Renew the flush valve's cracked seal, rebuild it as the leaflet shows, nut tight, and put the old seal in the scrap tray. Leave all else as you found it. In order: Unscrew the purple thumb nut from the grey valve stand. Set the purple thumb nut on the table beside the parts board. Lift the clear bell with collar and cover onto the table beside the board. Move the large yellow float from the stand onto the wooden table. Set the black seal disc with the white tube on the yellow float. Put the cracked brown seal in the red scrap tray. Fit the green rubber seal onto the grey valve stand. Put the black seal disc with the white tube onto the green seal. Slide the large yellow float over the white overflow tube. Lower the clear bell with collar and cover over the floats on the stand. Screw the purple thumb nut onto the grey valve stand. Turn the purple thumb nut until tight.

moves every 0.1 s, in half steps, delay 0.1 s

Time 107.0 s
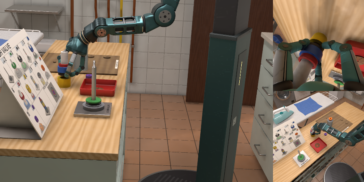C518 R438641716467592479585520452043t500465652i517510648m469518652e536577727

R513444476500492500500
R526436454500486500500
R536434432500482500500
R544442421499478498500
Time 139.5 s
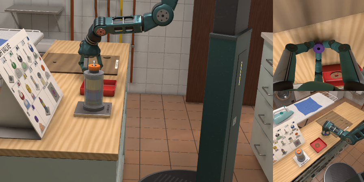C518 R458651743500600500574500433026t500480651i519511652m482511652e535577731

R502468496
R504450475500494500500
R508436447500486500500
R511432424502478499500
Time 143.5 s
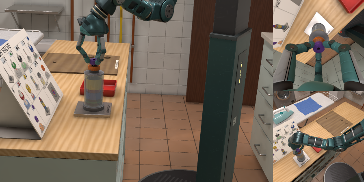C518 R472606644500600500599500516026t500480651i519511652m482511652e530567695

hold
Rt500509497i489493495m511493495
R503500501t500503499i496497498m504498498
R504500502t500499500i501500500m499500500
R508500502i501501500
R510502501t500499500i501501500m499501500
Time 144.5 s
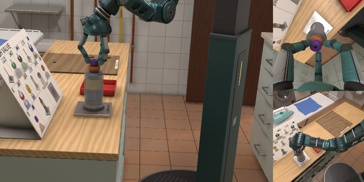C518 R474606645499600500599501516040t500468653i523513652m477513652e532568696

R526504505t500482498i516509500m484509500
R526504505t500479498i516509500m484509500
R523502503t500478498i516509500m484509500
R521502504t500480498i516509500m484509500
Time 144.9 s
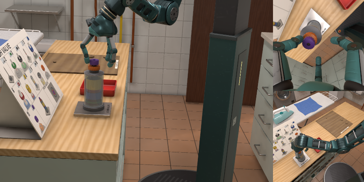C518 R480607645500600500599500516085t500444651i541524652m459524652e535570698

R518500503t500489501i516509500m485509500
R519500505t500498502
R514500512
R512500523
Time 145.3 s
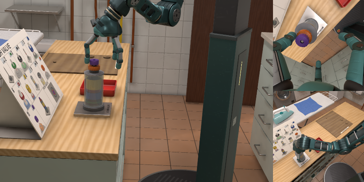C518 R484607646500600500599500516120t500429651i558534653m442533653e538571699

R515500529t500504501
R520500525502500499500t500505501
R526500517t500507502
R530500508
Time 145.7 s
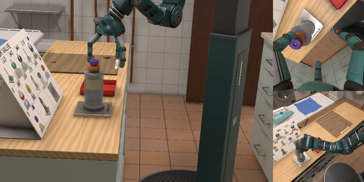C518 R486607651500600500599500515122t500428652i559534652m441534653e540574703

R533500497t500507501
R530502487t500507501
R522500475
R517500469t500502500
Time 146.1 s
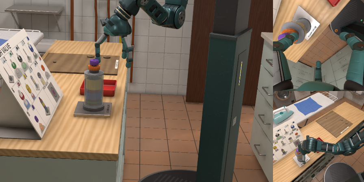C518 R492607651500600500599500515117t500435653i559534652m441534653e543575704

R507500468t500499500
R497500472t500496499
R487498475t500496499
R481500479t500494499
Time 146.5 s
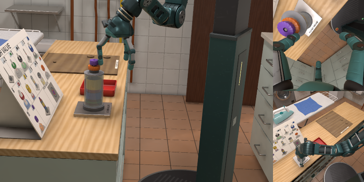C518 R493607645500600500599500516116t500437653i559534652m441534653e543573700

R473500486t500493499
R468500493t500491499
R468500505t500491499
R469500514t500492499
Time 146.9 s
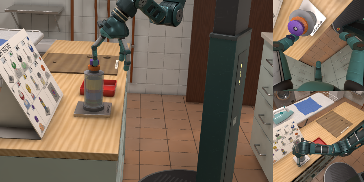C518 R489607641500600500599500516118t500434653i559534652m441534653e540571697

R475500524t500495499
R483500531
R493500532t500502500
R504500530t500503501
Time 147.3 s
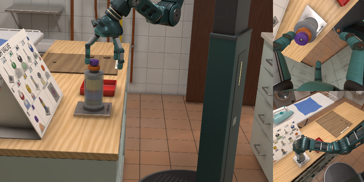C518 R484607646500600500599500516123t500427652i559534652m441534653e538571699

R511500526t500504501
R519500524t500505501
R525500515t500506501
R529500506t500506501
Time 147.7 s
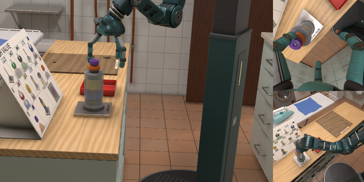C518 R486607652500600500599500515122t500429652i559534652m441534653e540574703

R530500496t500506501
R529500485
R524500474t500504500
R516498467
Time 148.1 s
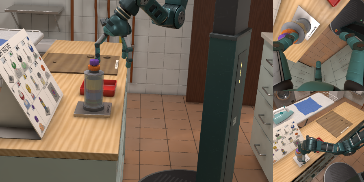C518 R492607651500600501599500515118t500434653i559534652m441534653e543575704

R507500465t500499500
R498500469t500497500
R488500472t500496500
R481500479t500496499
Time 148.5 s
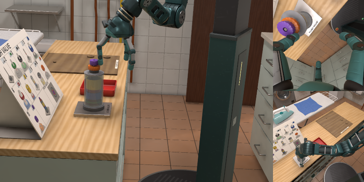C518 R493607644500600501599500516117t500436653i559534652m441534653e543573700

R474500488t500495499
R469498495t500494499
R466498506t500492499
R469500514t500492499
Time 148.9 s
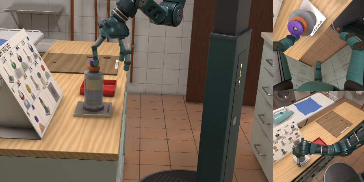C518 R489607641500600500599500516117t500436653i559534652m441534653e540571697

R475500524t500493499
R483500531
R494500534
R504500530t500502500
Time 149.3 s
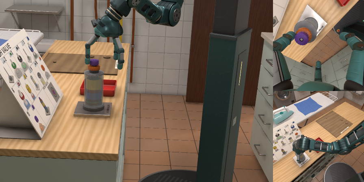C518 R484607646500600500599500516123t500427652i559534652m441534653e538571698

R511500526t500504501
R518500522t500505501
R525500515t500506501
R529500506t500506501
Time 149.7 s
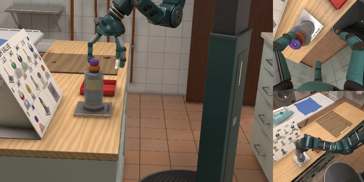C518 R486607651500600500599500515122t500428652i559534652m441534653e540573703

R530500496t500506501
R530500487t500507501
R525500476
R517500466
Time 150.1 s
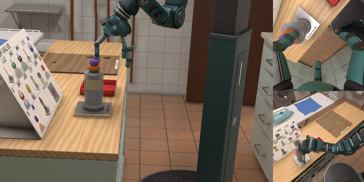C518 R492607652500600501599500514119t500433653i559534652m441534653e543575704

R506500464
R497500464t500499500
R487500470t500497500
R481500479t500496500
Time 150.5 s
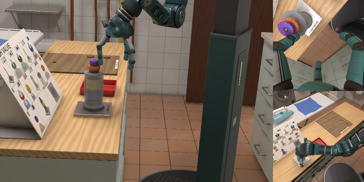C518 R493607644500600501599500515116t500437653i559534652m441534653e543573700

R474500488t500495499
R470500497t500494499
R468500505t500492499
R469498514t500492499
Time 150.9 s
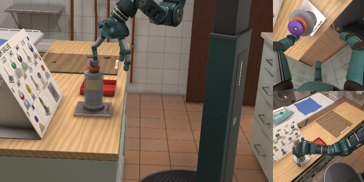C518 R489607641500600500599500516117t500436653i559534652m441534653e540571697

R473500525t500493499
R483500531t500496499
R493500523t500499499
Rt500501500
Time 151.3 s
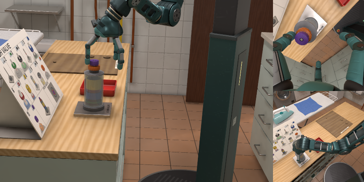C518 R484607646500600500599500516123t500427652i559534652m441534653e538571698

Rt500503501
R501500497t500504501
Rt500505501
hold
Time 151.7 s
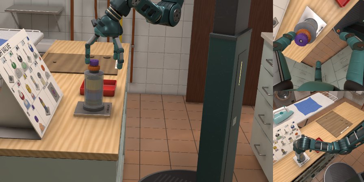C518 R484607646500600500599500516122t500429652i559534652m441534653e538572699

R501500506t500505501
R506500518
R510500524t500505501
R516500528t500506501
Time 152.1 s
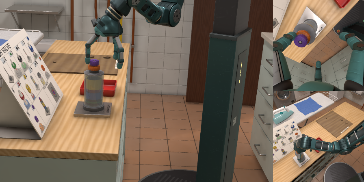C518 R484607648500600500599500516122t500429652i559534652m441534653e538572700

R523500523t500507501
R530500515t500508500
R533500501t500508500
R532500491
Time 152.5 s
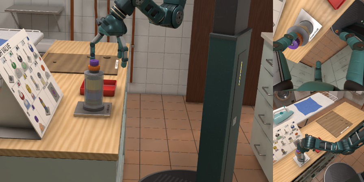C518 R488607652500600500599500515119t500432652i559534652m441534653e541574704

R526500482
R520500474
R510500471t500497500
R503500470t500496500
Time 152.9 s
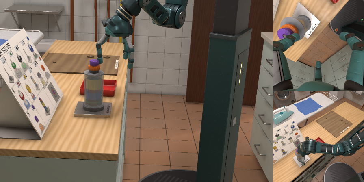C518 R493607648500600500599500515116t500437652i559534652m441534653e543574703

R494500471t500494500
R485500474t500494500
R476500479t500493500
R468498489t500492499
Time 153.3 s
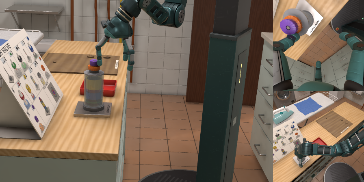C518 R492607643500600501599500516117t500436653i559534652m441534653e542572699

R468498501t500492499
R467498510
R473500521t500494499
R481500527
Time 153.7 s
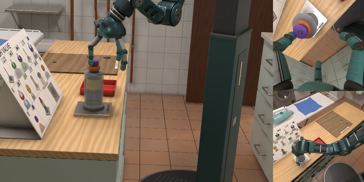C518 R486607642500600500599500516122t500428652i559534652m441534653e539571697

R490500529t500500499
R498500529t500502500
R507500528t500504501
R514500524t500505501
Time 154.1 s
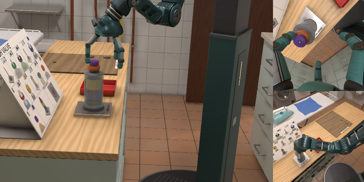C518 R484607648500600500599500516123t500427651i559534652m441534653e538572700

R521500520
R528500511t500506501
R531500500t500506501
R530500492t500506501
